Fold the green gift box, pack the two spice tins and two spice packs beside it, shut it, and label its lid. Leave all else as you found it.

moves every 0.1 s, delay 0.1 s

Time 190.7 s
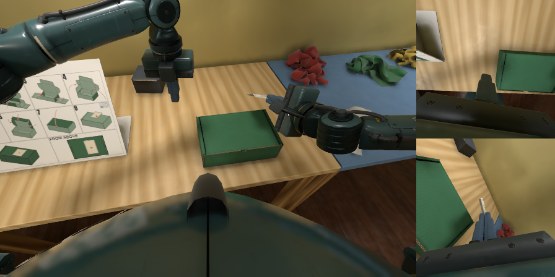C552 R542583351473539588514411543000e624536278 L479583351501600500600499499000e416537311 E500552

B500476455
B500482466
B500492483
hold
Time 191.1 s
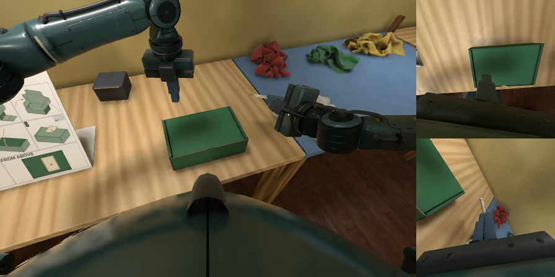C552 R542583351473538588515411543000e623536278 L478582351500600500600500499000e414537311 E500552

hold
hold
hold
hold
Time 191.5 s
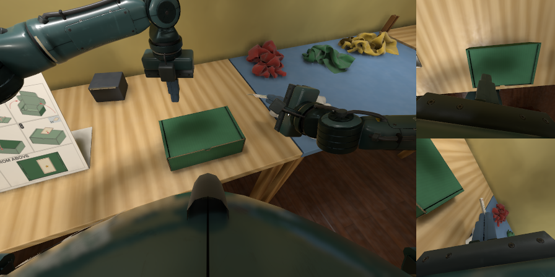C552 R542583351473538588515411543000e624536278 L479582351500600500600500499000e415537311 E500552

hold
R484502496504495498500
R467503492508490496500 L501500500500502500500
R451505489511486494500 L507502502500510500500
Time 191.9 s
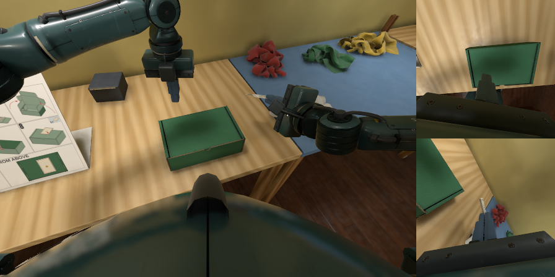C552 R539583351471537588512410541000e622537280 L479582351500600500600500499000e415537311 E500552

R442506487513484492500e471515535 L514503504500520500500
R439509487513483492500e464514537 L520504505500529500500
R442513488512485493500e462518533 L523505505500535500500
R453518492508490496500e466521525 L525506505499538500500
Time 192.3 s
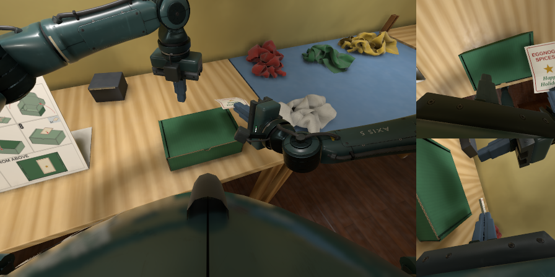C552 R515586345454525585495403525000e610543294 L484583352500600500596500471000e420537312 E500552

R467521496503495499500e471520517 L526506506499539500500
R484514499e484512508 L526505506500539499500
R495505499e495503503 L525505505500538499500
R500500499500500500500 L521504504500532500500
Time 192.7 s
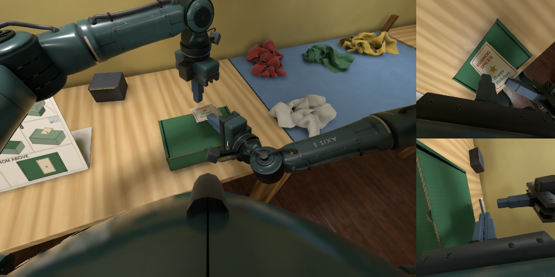C552 R500594343447520582489402517000e598551302 L495586355500600499564499423000e432538315 E500552

R501500500 L517504504500525500500
L509502503500514500500
hold
hold
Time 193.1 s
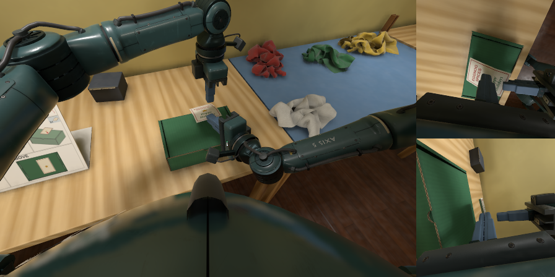C552 R500593343447520582490402517000e598551302 L503587356500600499531499405000e439538316 E500552

hold
hold
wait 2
R499500501
hold
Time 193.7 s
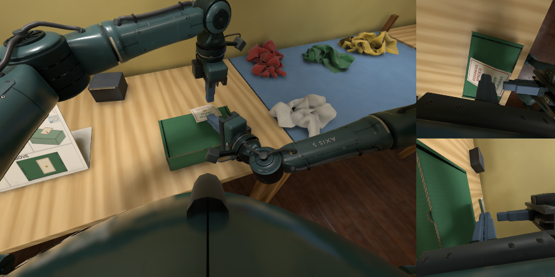C552 R500593343447520582489402517000e598551302 L503587356500600499531499405000e439538316 E500552

hold
hold
R502510495500501499500
R503519492500502499500
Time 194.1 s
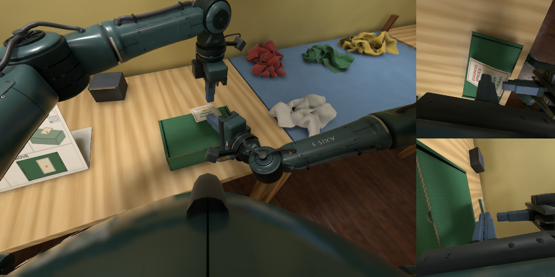C552 R500594343447520582489402517000e598551302 L503587356500600499531499405000e439538316 E500552

R503520494
R502518497 L499502501
R501518497e497509499 L495510504500501500500
R500517497 L489520508
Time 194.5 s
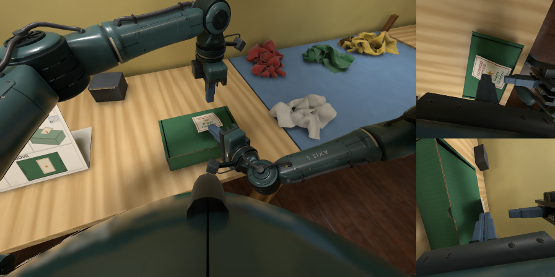C552 R501603340448520583489402517000e597557301 L502588357500600499531499405000e439538316 E500552

R500517497 L485530512
R501516497 L484538512500501500500
R501510498 L489538508
L496532503e500513498
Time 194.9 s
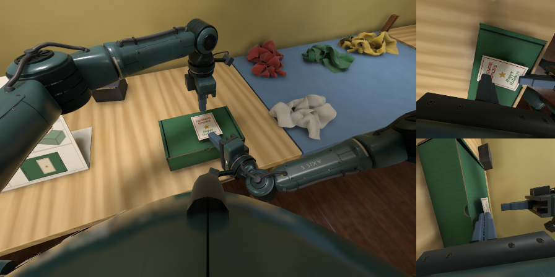C552 R501610339448520583489402517000e596561300 L496602361500600499530499405000e437545315 E500552

L499523500501500500500
L500516499
L500508500
hold
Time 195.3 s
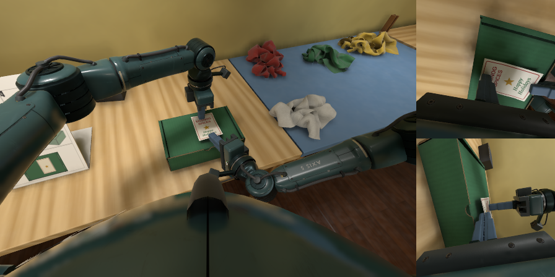C551 R501610339448520583489402517000e596562301 L496611362500600500530500405000e437549315 E500552

hold
R501499498500500500514
R503497495
R506497487 L500503501
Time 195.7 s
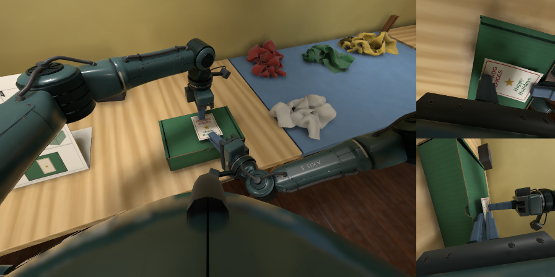C552 R501609339448520583490402517010e596562300 L496611362500600500530500405000e437549315 E500552

R508499478498500498500e508498496
R509503473493500495500e508495497
R511510471488500493500e508493497
R509524478488499493500e503499498
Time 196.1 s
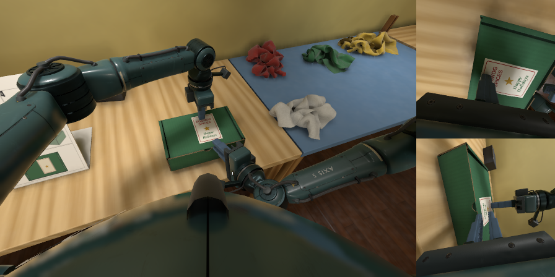C551 R505610329449528581485404524014e599561299 L496611362500600500530500405000e437549315 E500552

R504530492491499494500e497505500 L500503499
R499526505495500497500e494506502 L503503490
R496515512 L507504479
R497506509 L509504471
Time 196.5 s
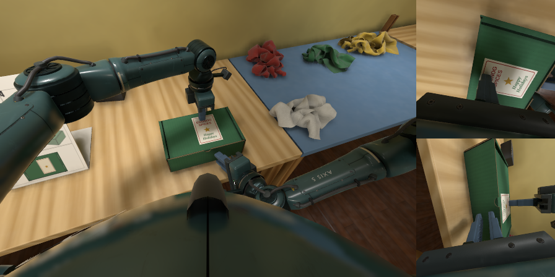C552 R506620326451540577479408534014e599562298 L497611359500600501530501405000e436549314 E500552

L510504467
R500502504 L510504468
L510504468
L510504469e497502499
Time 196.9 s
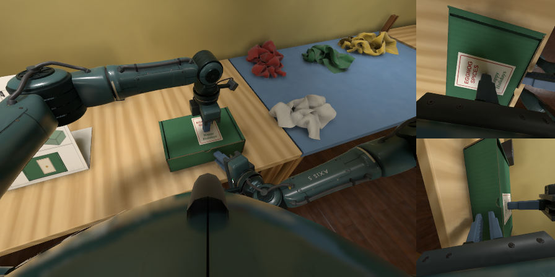C552 R506621327451540577479408534014e598562299 L500611347500600502530502405000e433551314 E500552

L507503474e498500500
L499496494
L489489517
L477488540
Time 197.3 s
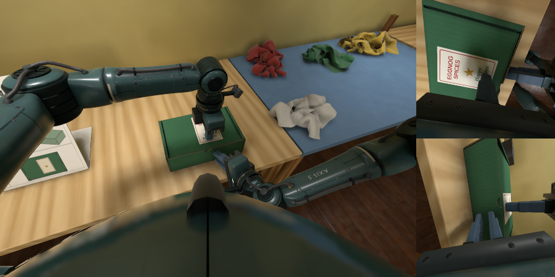C552 R506621328451540577479408534014e598562299 L501610341500600500530500405000e431550314 E500552

L470495549
L474505540
L485512523
L497510501
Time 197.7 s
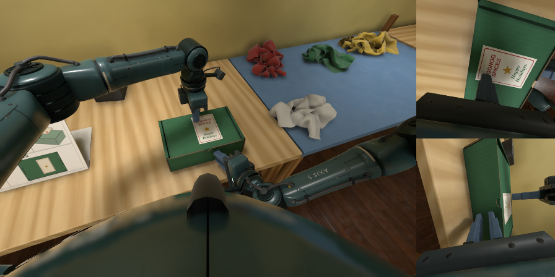C552 R506621328451540577479408534014e598562299 L491610358500600499530499405000e430549314 E500552

L505504483
L509504471e491500498
L510504467
L511505466
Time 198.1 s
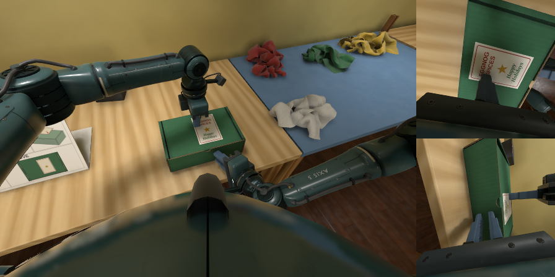C552 R506621328451540577479408534014e598562299 L492611352500600501530501405000e428550313 E500552

L510504467
L510504468
L509503474
L507496497
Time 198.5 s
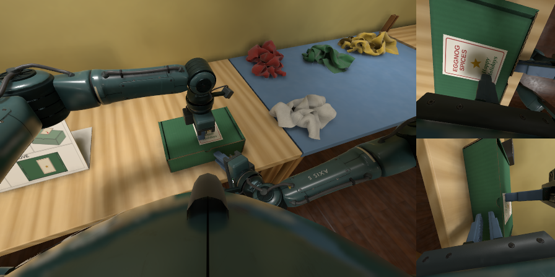C552 R506621327451540577479408534014e598562299 L496611339500600502530502405000e426551313 E500552

L505489523
L507489546
L509495556e537493506
L508503549e537494504
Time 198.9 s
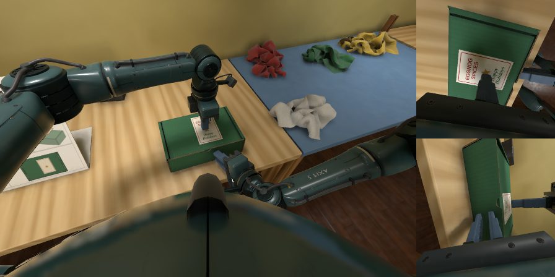C552 R506621328451540577479408534014e598562299 L499608351500600499530500405000e432550314 E500552

L506510535e531501501
L506510510
L507506487
L509504474
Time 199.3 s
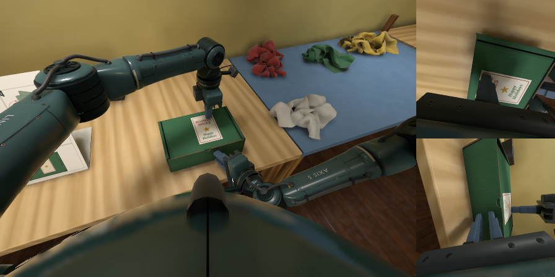C552 R506621328451540577479408534014e598562299 L502611362500600500530500405000e444549315 E500552

L510504469
L511504467
L510504467
L510504469
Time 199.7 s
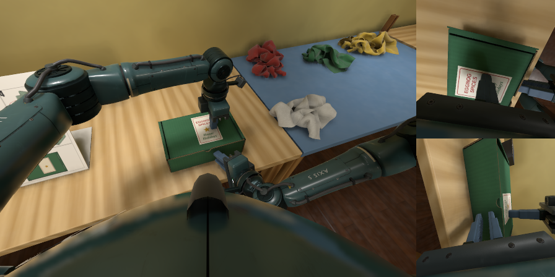C552 R506621327451540577479408534014e598562299 L506611349500600501530501405000e440550315 E500552

L509504471e497502499
L506504480e500500500
L502504490
hold
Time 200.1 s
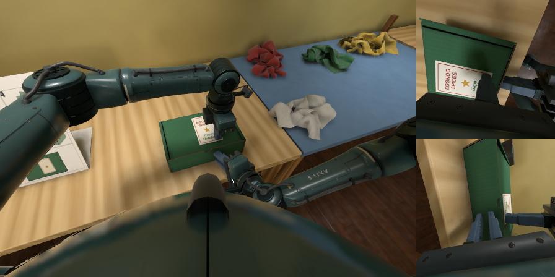C551 R506621328451540577479408534014e598562299 L509612341500600501530501405000e438551314 E500552

hold
R502497493500500500540 L501491498498500500540
R506492486500500500540e511503491 L500478500498500500540
R516482487500500500540e524496484 L498462510500500500540
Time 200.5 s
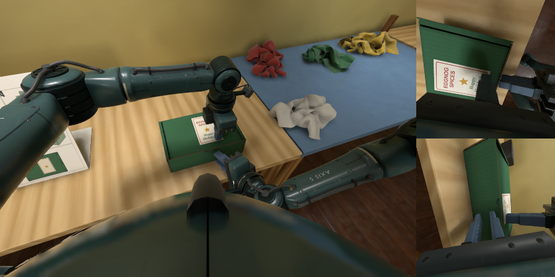C552 R507620325451540577479408534023e598562298 L509609339500600500530500405003e438550314 E500552

R525471493500500500540 L495455518500500500540
R531464500500500500534 L493453523500500500540
R531463503e538469471 L492456524500500500540
R526468504e533477468 L493463521500500500540
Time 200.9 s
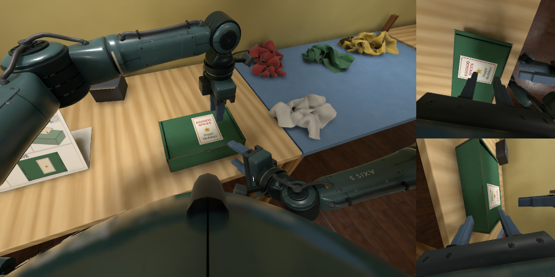C552 R518607323451541577478409534059e611555290 L507590347500600500530500405039e438541315 E500552

R520476503 L495473516500500500540
R510488502 L498486509500500500540
R503497501 L499496503500500500539
hold
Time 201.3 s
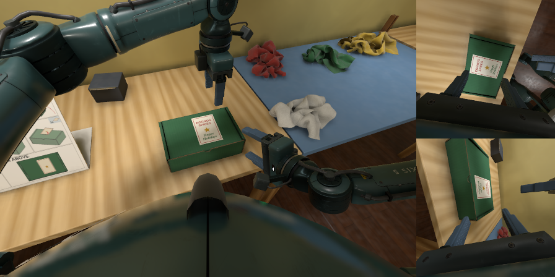C552 R525599325451541577478409534070e622548280 L505580353500600499530499405075e440535316 E500552

hold
hold
hold
hold
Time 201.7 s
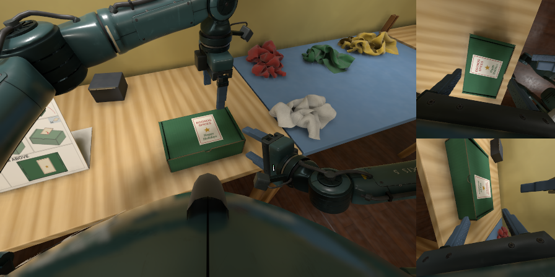C552 R525599325451540577478409534070e622548279 L505580353500600499530499405100e440535316 E500552

hold
hold
hold
hold
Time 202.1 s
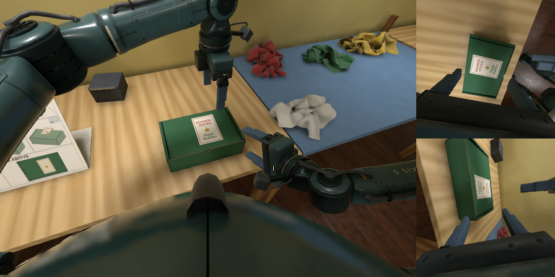C552 R525599325451540577478409534070e622548279 L505580353500600499530499405100e440535316 E500552

hold
hold
hold
hold
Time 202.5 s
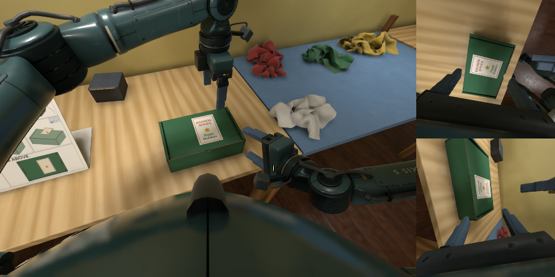C552 R525599325451540577478409534070e622548279 L505580353500600499530499405100e440535316 E500552

done
